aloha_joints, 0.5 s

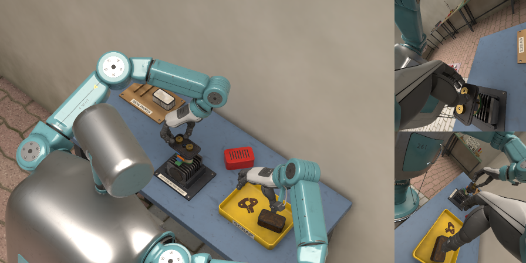R joints 117 66 -90 110 127 -74 -47, 439 -228 183, 0 1 -100, -1 100 1, 96, tips 15 -11 123, 21 104 124, 4 104 125. L joints 127 3 -111 73 133 -115 -156, 457 75 174, 0 0 -100, 76 -65 0, 26, tips 15 -26 124, 21 -67 126, 4 -67 126. Torso joints 209. Base. Camera -411 -739 1680, 47 41 -78, 66 -75 1
[2.214, 0.058, -1.930, 1.275, 2.330, -2.001, -2.722, 0.27, 0.015, -0.026, 0.124, 0.021, -0.067, 0.126, 0.004, -0.067, 0.126, 2.034, 1.156, -1.564, 1.919, 2.214, -1.297, -0.821, 1.00, 0.015, -0.011, 0.123, 0.021, 0.104, 0.124, 0.004, 0.104, 0.125, 0.209, 0.000, 0.000, 0.000]

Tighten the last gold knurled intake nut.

[2.161, 0.354, -1.861, 1.378, 2.576, -1.602, -1.741, 0.27, 0.015, -0.026, 0.124, 0.021, -0.068, 0.126, 0.004, -0.067, 0.126, 2.037, 1.156, -1.562, 1.919, 2.215, -1.299, -0.819, 1.00, 0.016, -0.011, 0.123, 0.021, 0.104, 0.124, 0.004, 0.105, 0.125, 0.208, 0.000, 0.000, 0.000]
